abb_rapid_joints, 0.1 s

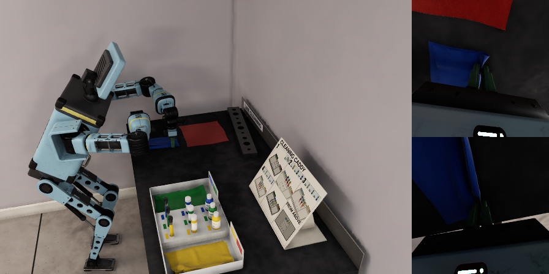R joints 126 19 -94 122 -88 83 -84, 361 -18 14, 0 4 -100, 12 -99 -4, 5. L joints 130 9 -102 79 -80 83 -104, 540 5 14, -1 3 -100, 11 -99 -3, 8. Torso joints 341. Base. Camera 648 -1870 1216, 4 85 -53, 100 -6 -2
T_ROB_R: MoveAbsJ [126.1,19.0,-94.4,121.6,-88.4,82.7,-84.4], vmax, fine, tool0;
T_ROB_R: g_MoveTo 5.2;
T_ROB_L: MoveAbsJ [129.5,8.8,-101.6,79.5,-80.5,82.8,-104.4], vmax, fine, tool0;
T_ROB_L: g_MoveTo 7.9;
Set_torso [341.3];
Set_base [0.0,0.0,0.0];

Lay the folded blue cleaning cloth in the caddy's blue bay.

T_ROB_R: MoveAbsJ [125.8,18.2,-94.7,121.1,-88.7,82.5,-84.1], vmax, fine, tool0;
T_ROB_R: g_MoveTo 2.2;
T_ROB_L: MoveAbsJ [129.4,9.8,-101.8,80.2,-80.7,82.6,-104.1], vmax, fine, tool0;
T_ROB_L: g_MoveTo 5.1;
